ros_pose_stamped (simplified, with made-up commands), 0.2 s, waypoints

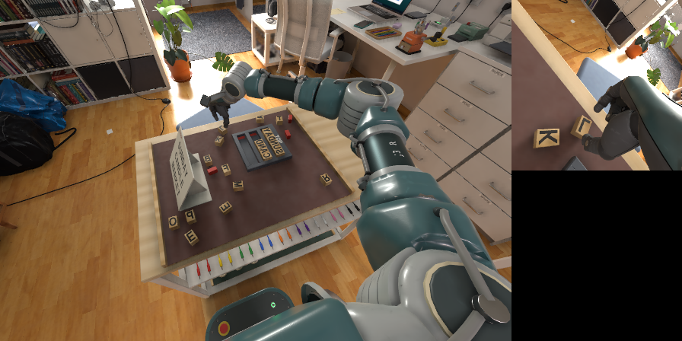R 700 -118 62, 0 1 -100, 93 36 0, 23, tips 15 21 124, 15 73 125, 6 44 74, -10 41 66, -22 39 59. Base. Camera 122 -30 549, 54 -21 -81, -36 -93 0
pose: {position: {x: 0.7004, y: -0.1185, z: 0.0623}, orientation: {x: -0.564, y: -0.825, z: -0.002, w: 0.002}}
gripper: {position: 0.0227}
thumb: {thumb_x: 0.0150, thumb_y: 0.0208, thumb_z: 0.1240}
index: {index_x: 0.0151, index_y: 0.0732, index_z: 0.1251}
middle: {middle_x: 0.0065, middle_y: 0.0438, middle_z: 0.0740}
ring: {ring_x: -0.0101, ring_y: 0.0406, ring_z: 0.0659}
little: {little_x: -0.0217, little_y: 0.0395, little_z: 0.0594}
base: {forward: 0.0000, left: 0.0000, turn_left: 0.000}

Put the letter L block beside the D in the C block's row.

pose: {position: {x: 0.6987, y: -0.1182, z: 0.0456}, orientation: {x: -0.568, y: -0.823, z: -0.003, w: 0.003}}
gripper: {position: 0.0228}
thumb: {thumb_x: 0.0150, thumb_y: 0.0207, thumb_z: 0.1240}
index: {index_x: 0.0151, index_y: 0.0731, index_z: 0.1251}
middle: {middle_x: 0.0064, middle_y: 0.0439, middle_z: 0.0742}
little: {little_x: -0.0213, little_y: 0.0397, little_z: 0.0595}
base: {forward: -0.0006, left: 0.0003, turn_left: 0.000}
